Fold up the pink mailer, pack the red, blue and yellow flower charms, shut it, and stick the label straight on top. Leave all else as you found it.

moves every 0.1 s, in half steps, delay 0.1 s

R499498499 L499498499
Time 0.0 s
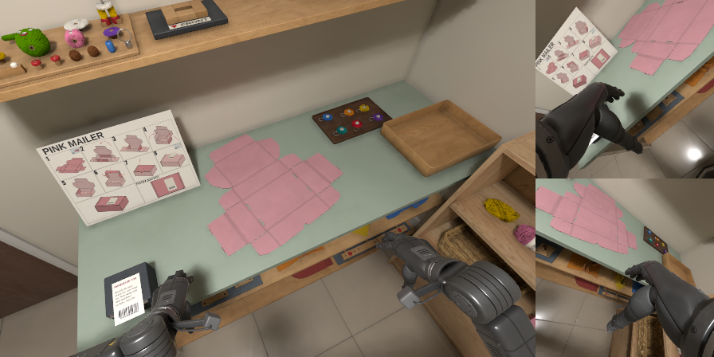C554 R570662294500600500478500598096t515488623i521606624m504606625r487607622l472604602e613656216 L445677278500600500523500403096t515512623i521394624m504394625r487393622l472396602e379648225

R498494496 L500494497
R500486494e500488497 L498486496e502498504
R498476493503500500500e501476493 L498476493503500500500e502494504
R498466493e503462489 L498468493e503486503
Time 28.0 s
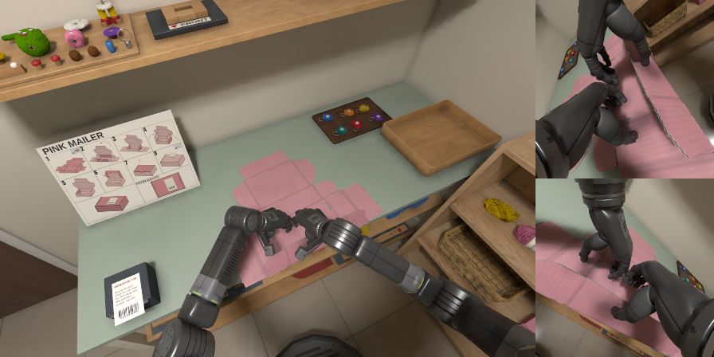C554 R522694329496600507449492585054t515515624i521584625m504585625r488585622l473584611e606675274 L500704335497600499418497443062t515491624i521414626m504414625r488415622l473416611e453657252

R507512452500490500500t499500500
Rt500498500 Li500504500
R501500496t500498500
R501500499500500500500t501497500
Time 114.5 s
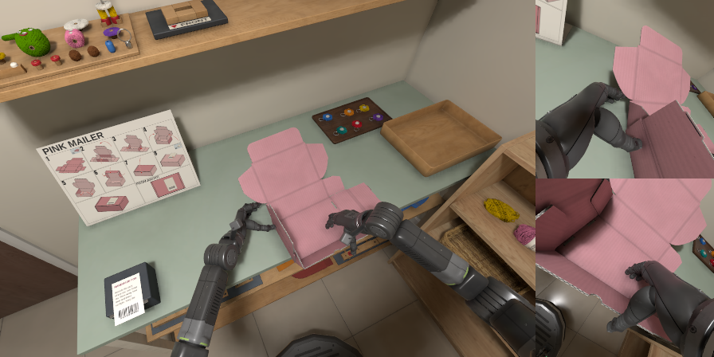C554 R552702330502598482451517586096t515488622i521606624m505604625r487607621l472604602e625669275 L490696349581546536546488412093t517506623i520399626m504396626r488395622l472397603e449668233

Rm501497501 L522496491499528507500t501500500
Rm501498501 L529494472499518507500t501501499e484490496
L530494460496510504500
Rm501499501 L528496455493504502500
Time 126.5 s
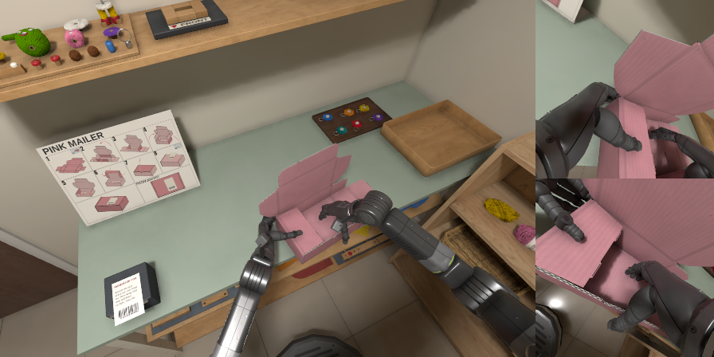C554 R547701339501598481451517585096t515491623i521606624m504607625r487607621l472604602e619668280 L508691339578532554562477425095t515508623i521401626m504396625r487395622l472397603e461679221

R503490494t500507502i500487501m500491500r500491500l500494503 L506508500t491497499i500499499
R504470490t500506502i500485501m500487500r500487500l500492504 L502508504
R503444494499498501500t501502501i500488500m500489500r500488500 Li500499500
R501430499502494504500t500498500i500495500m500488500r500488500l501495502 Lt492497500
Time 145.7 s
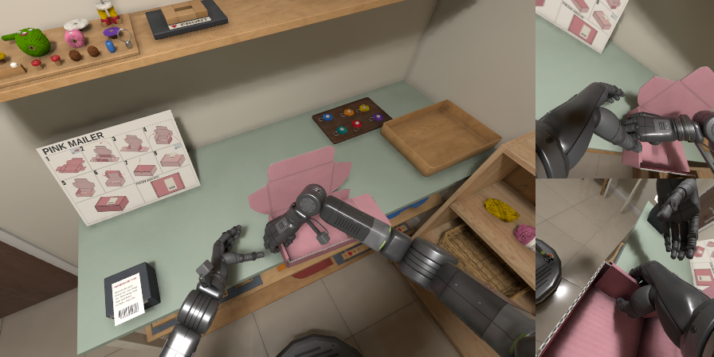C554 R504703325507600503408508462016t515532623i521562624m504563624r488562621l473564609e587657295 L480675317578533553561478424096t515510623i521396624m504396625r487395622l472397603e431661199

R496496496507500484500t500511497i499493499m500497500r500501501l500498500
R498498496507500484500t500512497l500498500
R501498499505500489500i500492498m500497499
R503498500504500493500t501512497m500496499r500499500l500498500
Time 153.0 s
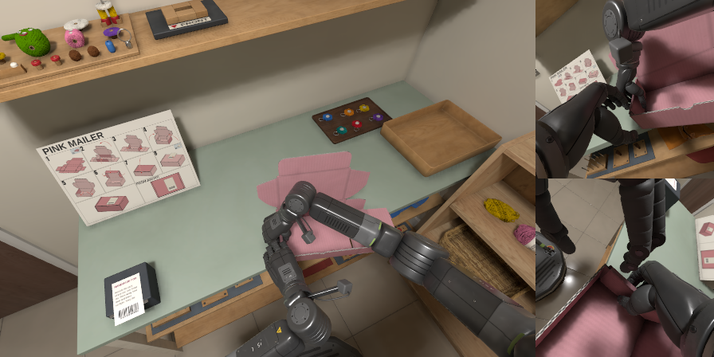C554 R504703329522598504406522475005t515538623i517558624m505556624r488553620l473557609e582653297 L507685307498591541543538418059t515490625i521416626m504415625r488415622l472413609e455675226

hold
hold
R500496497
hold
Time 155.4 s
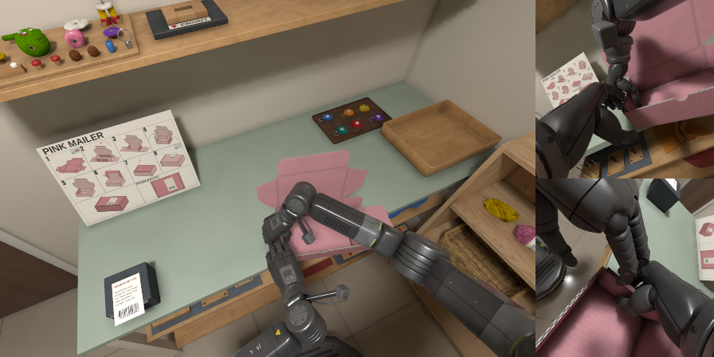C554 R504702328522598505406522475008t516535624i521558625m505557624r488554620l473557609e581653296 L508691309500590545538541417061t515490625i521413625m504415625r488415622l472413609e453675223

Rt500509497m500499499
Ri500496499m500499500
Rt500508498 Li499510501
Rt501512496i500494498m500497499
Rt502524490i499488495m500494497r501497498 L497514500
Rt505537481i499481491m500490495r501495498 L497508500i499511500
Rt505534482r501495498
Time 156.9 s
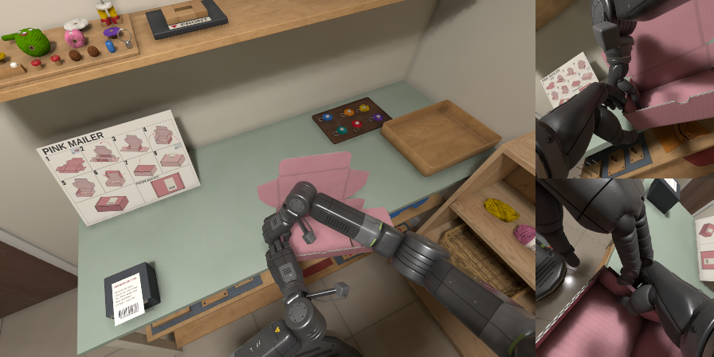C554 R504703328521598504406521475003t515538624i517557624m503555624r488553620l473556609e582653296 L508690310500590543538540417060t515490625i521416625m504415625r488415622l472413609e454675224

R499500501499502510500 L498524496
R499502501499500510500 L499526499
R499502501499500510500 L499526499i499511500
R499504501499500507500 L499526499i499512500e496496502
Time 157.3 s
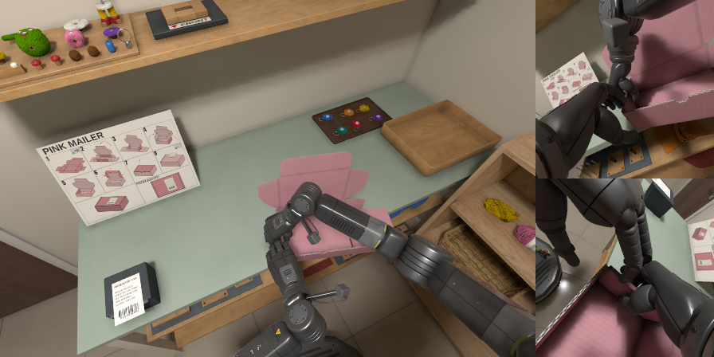C554 R504703328514599504404515475003t515538624i517556624m503555624r488553620l473556609e584655296 L509691309500589545538541417061t515490625i521414625m504415625r488415622l472413609e454675223

R497504503499502507500 L497528500e497496503
Li499514501
hold
R496504502t504534482m501491495r501495497
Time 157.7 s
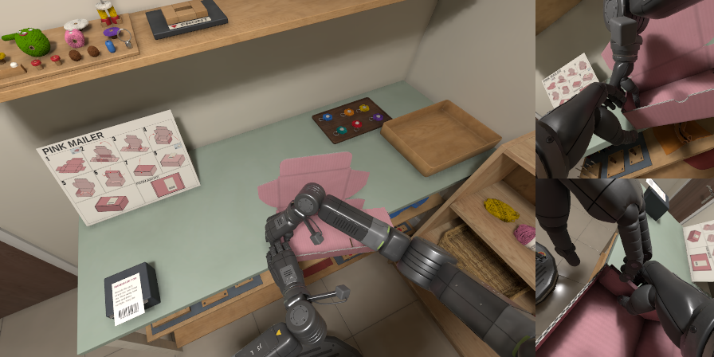C554 R504703328510599503404511475003t515538623i517556624m503555624r488553620l473556609e586656295 L509691309500589546538542418061t515490625i521413625m504415625r488415622l472413609e453674223

Li500515500
hold
Li500515499
L497528500i499515499
R497504503t501518493i502490497m501496498r500498499 L497526500i499516499
R500502503t499500500i500499500m500499500r500500501 L497524500
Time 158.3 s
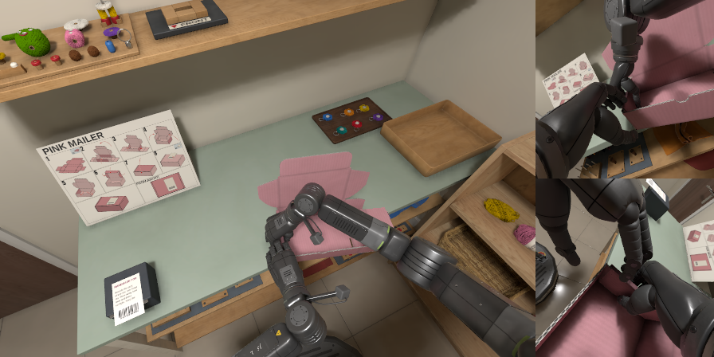C554 R504703328510599503404511475003t515537624i517556624m503555624r488553619l473556609e586656295 L508691309500589546538542418061t515490625i521414625m504415625r488415622l472413609e453674223

R503500503t500499500i499501500m500501500r500501500l500501500 L497522500
R507500504t500499500i499501500m500502500r500502500l500502500 L499520499i499516499
Rt500499499i500502499m500502499r500502499l500503500 L499520499
R506500505t500498499i500502499m500502499r500502500l500504500 Li498516499
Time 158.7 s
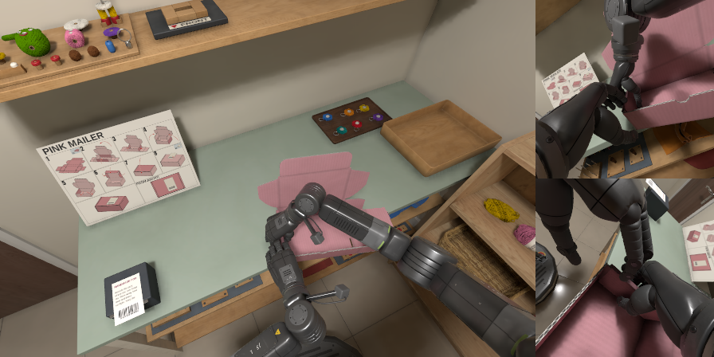C554 R505702328510599503404511475009t515535624i517560625m504558624r488555620l473558609e587656295 L508691309500589545538542417060t515490625i522415625m504415625r488415622l472413609e453674224

Rt500493500i501507500m500507500r500507500l499510500 Li498516499
Ri501509501m500508501r500509501l500509500
Rt500495501i503509501r500509501 Li498517499
Ri503502501m500502501r500505501
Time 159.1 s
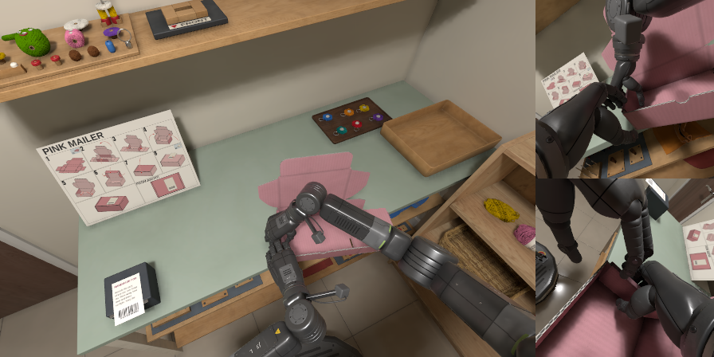C554 R505703329510599503404511475022t515529624i518567625m503565624r488563620l472567609e587656295 L508691309500589545538541417060t515490625i521415625m504415625r488415622l472413609e453674224

Ri502497501
Ri501496500
hold
R499500501
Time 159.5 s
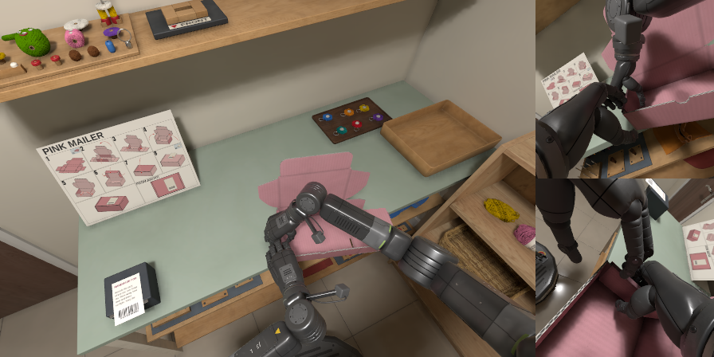C554 R505703329510599503404511475024t515528624i521566625m503566625r488566621l473568609e587656295 L508690310500589545538541417060t515490625i521415625m504415625r488415622l472413609e453674224

hold
R499500501
R499500501
hold
Li499517499
hold
L497514497490502499500
L496504496490504499500
L496494496492506500500
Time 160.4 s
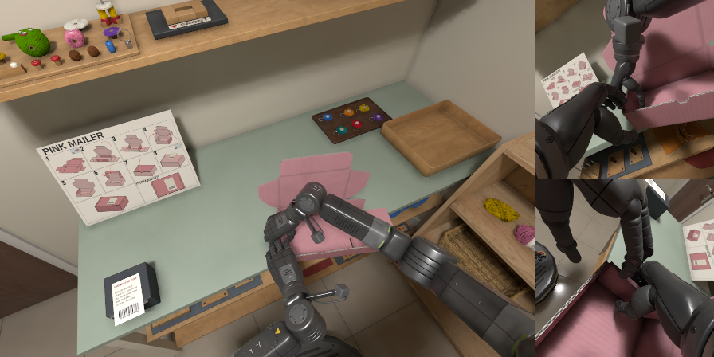C554 R505703329510599503404511475024t515528624i521566625m503566625r488566621l473568609e586656295 L508690309500590544537541417060t515490625i521415625m504415625r488415622l472413609e453674224

L496486493
L495476487494502500500
L495468485i499505499
L498474490i500491501
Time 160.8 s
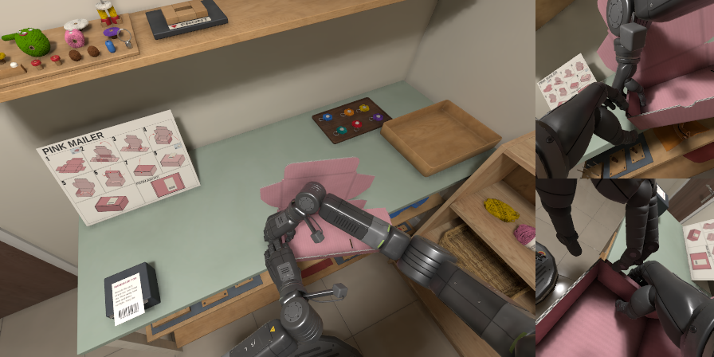C554 R505703329510599503404511475024t515528624i521566625m503566625r488566621l473568609e586656295 L507688308502591541535538414052t515490625i520431625m504415625r488415622l472413609e451673224

Li501486501
L501496499i501487501
Li501493500
hold
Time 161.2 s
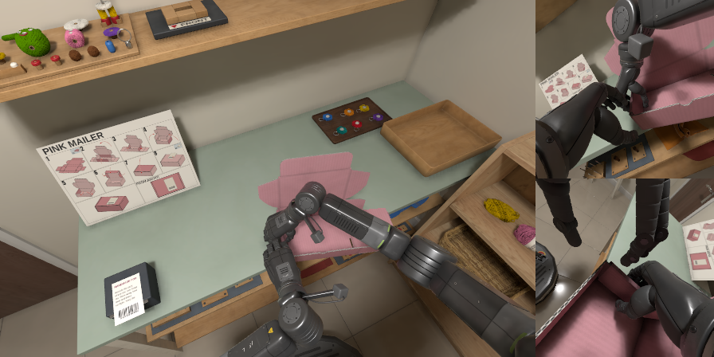C554 R505703329510599503404511475024t515528624i521566625m503566625r488566621l473568609e586656295 L507684307502591541535538414059t515490625i521417626m504415625r488415622l472413609e451673225

R501498499500502503500t500504500i500495500m501495500r500497501l500495500
R503498497499508507500 L501496496
R503496497497514509500t500504500i500495500m500495500r500496500l500495500 L500492494
R503498497496516510500t500504500i500495500m500495500r500495500l500495500e522512494 L498492493
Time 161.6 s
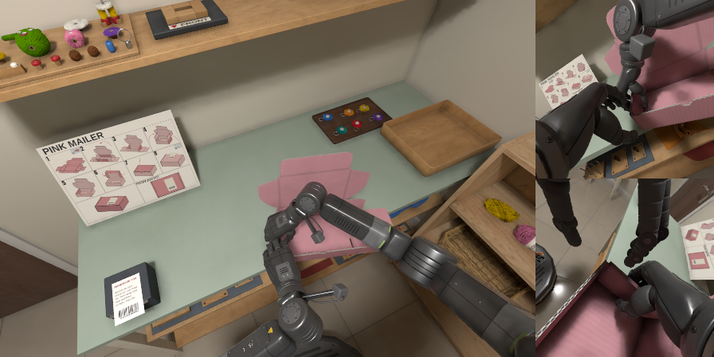C554 R505703329508600502403509477017t515530624i521562625m504562625r488564622l473564609e588657295 L507684307502591541535538414060t515490625i521416625m504415625r488415622l472413609e451673225

R501496496497512509500t500504500i500495500m500495500r500495500l500496500 L498492493
R503498497t500504500i500494500m500495500r500495500l500495500 L498492493
R501498499t500504500i501500500m500495500r500495500l500495500
Rt500502499i500498499m500499499r500493500l500494500 L498496496
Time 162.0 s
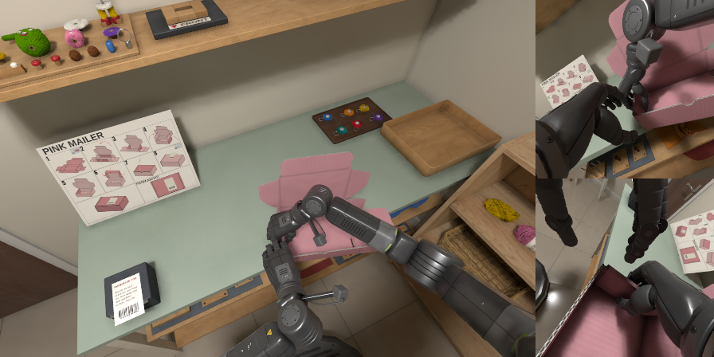C554 R505702329503600500401503485009t515534624i521557626m504557626r488558622l472559609e591659294 L506683306502591541535538414060t515490625i521416625m504415625r488415622l472413609e450673225

R500500497500498500500t501509497i500495498m500498498 L503498494500496500500
R501500493500492500500t501515495i499491497m500497498r500498499 L510498493500490500500e517506508
R504498487500484500500t502517494r500497499 L521498492500484500500
R507498484500476500500t502517494i499492497m500496499 L525496491500476500500
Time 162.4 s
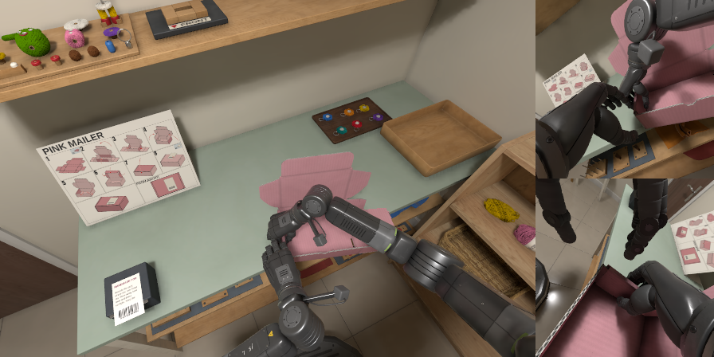C554 R505703328503600500402503482005t515536624i521556625m504556625r488554622l472553609e591658294 L507683305500591541539538416060t515490625i521416625m504415625r488415622l472413609e454674226

R507498484500474500500i500490496l500499500 L528498488500474500500
R505498486501476501500r500497499 L525498488500476500500
R503498489500484500500t500516494 L518498492501484501500
R501498496500492500500
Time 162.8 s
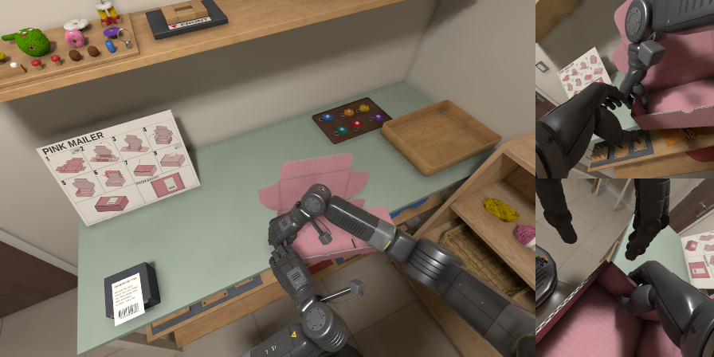C554 R506703326503600501406503467004t516536624i521556625m504555625r488552622l472552609e590658294 L511682303494591540551537422060t515490625i521416625m504415625r488415622l472413609e463677228

L501500499500498500500
L500500497
hold
hold
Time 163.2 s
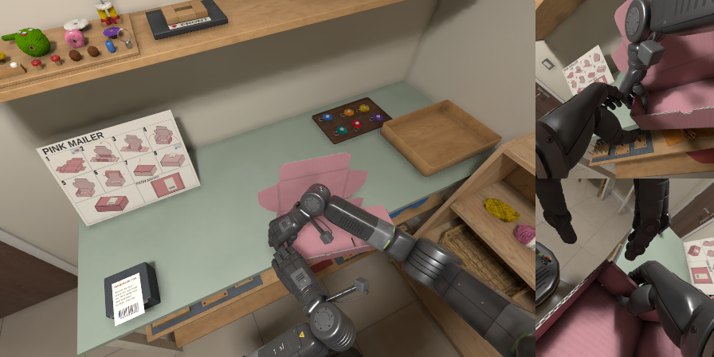C554 R506703325503600501407503464004t516536624i522556625m504554625r487552622l472552609e590657294 L512683303493591540553538424060t515490625i521416625m504415625r488415622l472413609e465678228

hold
hold
R503498497
Rt498516494
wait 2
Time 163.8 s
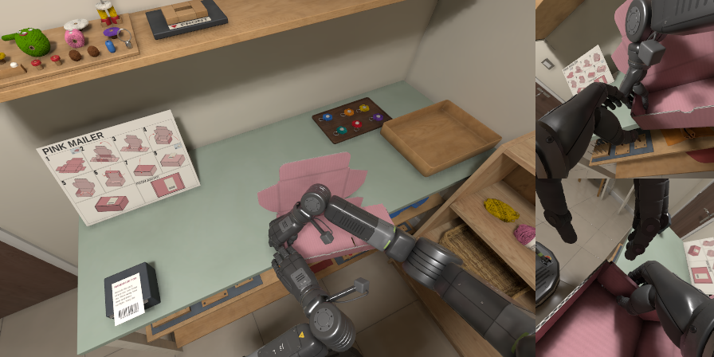C554 R506703325503600501407503464004t516536624i522556625m504555625r487552622l472552609e590658294 L512683303493591540553538424060t515490625i521416625m504415625r488415622l472413609e465678228

R497498500500492500500
R496498502500484500500
R496498502500478500500
R497498503500478500500
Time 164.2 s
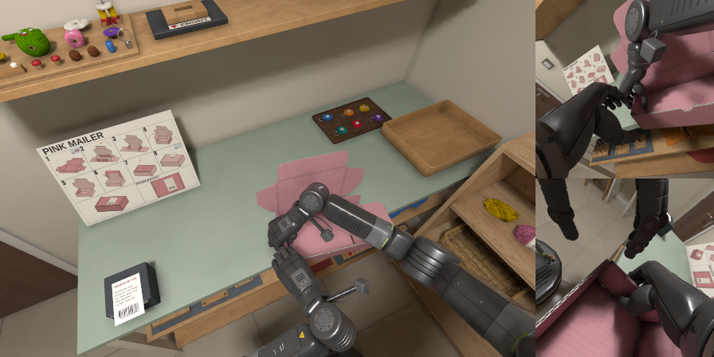C554 R506703325503600501410503457004t516536624i522557625m504554625r487552622l472552609e588657295 L512683303493591540553538424060t515490625i521416625m504415625r488415622l472413609e465678228

hold
hold
hold
R500494497t498512496i499492497m501498499
R500490497t499504499i500497499m500499500r500499500 L500496497
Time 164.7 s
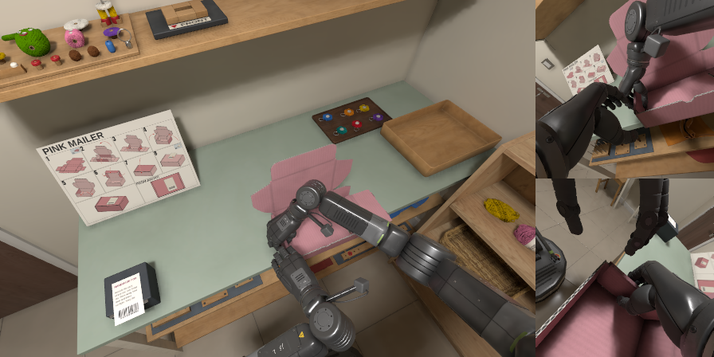C554 R505703326503600501413503451004t516536624i522556625m504555625r487552622l472552609e586655296 L512683303493591540553538424060t515490625i521416625m504415625r488415622l472413609e465678228

R500486497t500499500i500501500m500501500r500501500l500501500
R501478499t500499500r500501500l500502500 L498494496
R503448500t500499500i500502500m500502500r500502500l500503500 L498490493
R504418501t500499500i500502500m500503500r500503500l500503500 L498486490
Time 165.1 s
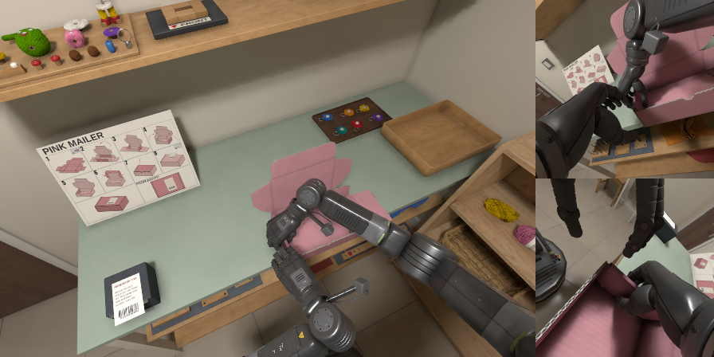C554 R505700326503600501413503451008t516534624i522558625m504556625r487553622l472553609e586654296 L512682303493591540553538424060t515490625i521416625m504415625r488415622l472413609e465678228

R510406504500506500500t500496500i500506500m500507500r500507500l500506500 L498482493499502501500
R517416505499514499500t499489499i500512499m500512500r501510499l500512500 L500480497499506501500
R529436511496526499500t499483499i499519499m500515500r500515500l500519500 L502482504496510502500
R537454513494536497500t500480498m500516500r500519499l500519500 L503488508496512502500
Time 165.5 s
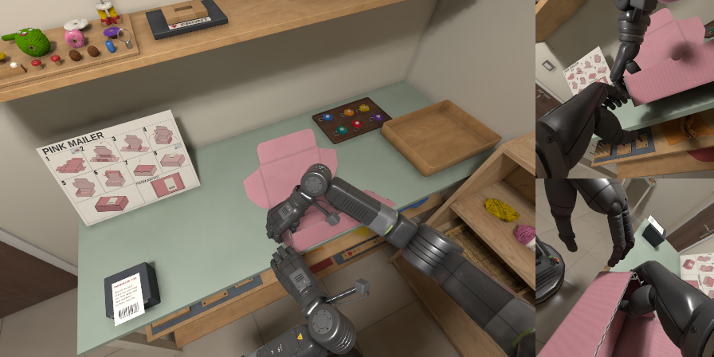C554 R507684327503600501411503454022t515527625i522565625m504564625r487562622l472561609e589650300 L512679302493592540552537423060t515490625i521416625m504415625r488415622l472413609e465678229

R549468516494540497500t500484498i500509500r501516499l500513500 L505492513496514502500e486488517
R553474517494540497500t500490499i500502501r501514498l500508500 L506494514496514502500
R559480520493540499500t500499501m500499500r500504500 L506494517494514503500
R560482521496540499500t500504501m500499500r499498500 L505494518494514503500
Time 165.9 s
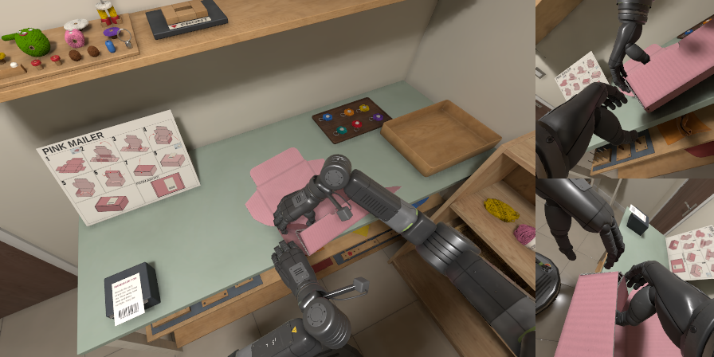C554 R517676330504600495402503483059t515505623i521580625m504579625r488584621l472581609e602651300 L513678305496593537543535417060t515490625i521416625m504415625r488415622l472413609e462675233

R560488521496540499500t501505501 L506494520496514502500
R559492520494540497500t501506501m500501500r500497500 L506492520496514502500
R557496521494540497500t500505501i500497500m500500499 L505492518494518503500
R554498521494540497500t500511499i500494499m500498499e549498489 L503492520493522504500
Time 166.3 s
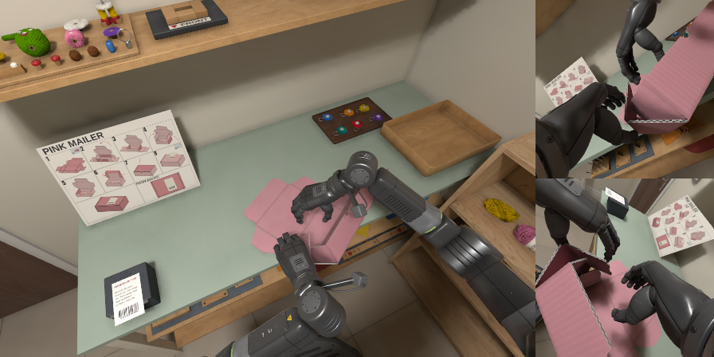C554 R528674334503600491400503508053t515511624i521579626m504578625r487581621l472582609e610652298 L514677308498594534535533412060t515491625i521416625m504415625r488415622l472413609e461674235

R553498523494540497500t500502500i500500499m500501500 L502492518492524503500
R554498524494538497500i500503500 L503490520492524503500
R556498525494538497500 L505490518492524503500
R557500524494540497500 L505490521492524503500
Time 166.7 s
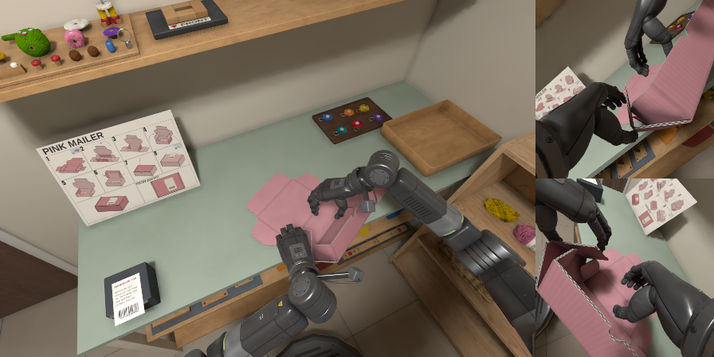C554 R539674339501599487406506535047t515516624i521578625m504579625r487580621l472582609e620652296 L515676312500596529520528406060t515491625i521416625m504415625r488415622l472413609e458670239

R556498525496540499500 L505490521492524503500
R556498525496540499500 L505490521492524503500
R555498527494540497500 L505490521493524502500
R555500527494540497500 L505490524493524502500e485472524
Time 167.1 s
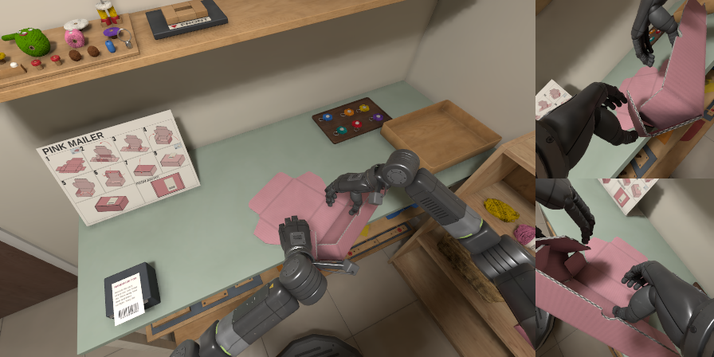C554 R552674345497598483422508562050t515515625i521579626m504579625r487580621l472582609e629651292 L516674318502598522500522402060t515491625i521416625m504415625r488415622l472413609e455665244

R555498527494540497500 L504492525492524503500
R552498527496538499500 L504494525492526503500
R549498527496538499500 L506496525492526503500
R546502530494536497500 L506500528490528505500
